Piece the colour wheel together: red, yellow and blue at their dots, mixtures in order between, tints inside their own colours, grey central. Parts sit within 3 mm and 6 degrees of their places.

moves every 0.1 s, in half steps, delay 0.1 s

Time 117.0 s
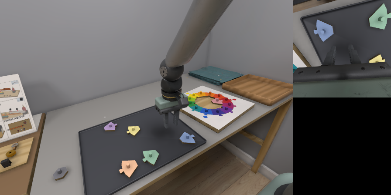C528 R512596358500600500407500462032e549467314

R416500430500474500500
R417500433500476500500
R417502433500478500500
R416504430499480502500
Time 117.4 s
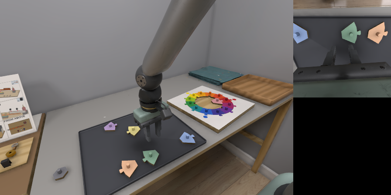C528 R494596343501600500416501445032e541468309

R423512435499482502500
R434524444500488500500
R452530460500492500500
R474532478
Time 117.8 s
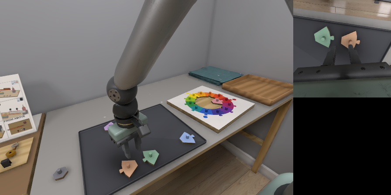C528 R477599329500600500424501435032e531471307

R490524494499498502500
hold
R500502500
hold
